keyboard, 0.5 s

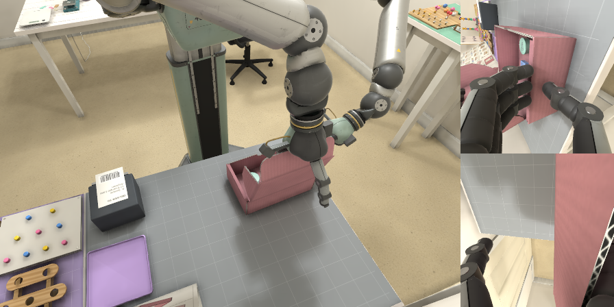R 156 495 338, 14 98 -16, -38 20 90, 120, tips 0 -70 145, 23 68 147, 0 68 147, -23 68 147. L 215 616 506, -79 52 -34, 47 86 20, 12, tips 0 16 145, 23 -14 146, 0 -14 147, -23 -14 146. Base. Camera 686, -2 77 64, 100 2 0

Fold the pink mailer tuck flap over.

R> d1 f31 s3 k1 L> x12 index 0 -1 1
